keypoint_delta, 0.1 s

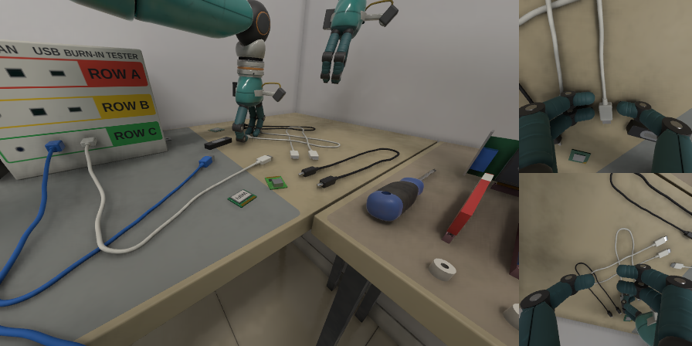R 171 10 459, -7 100 2, -50 -2 -87, 27, tips 0 -22 130, 12 22 131, -12 22 130. L -30 141 449, -7 100 5, -37 2 -93, 27, tips 0 23 129, 12 -21 130, -12 -21 131. Base. Head 0 29. Camera 141, 0 48 88, 100 0 0

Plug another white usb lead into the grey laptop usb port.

R500500500502501504498500496t500501500i500500500m500500500 L500504500500501500500501500t500500500i500499501m500500500 B500500500 E499500
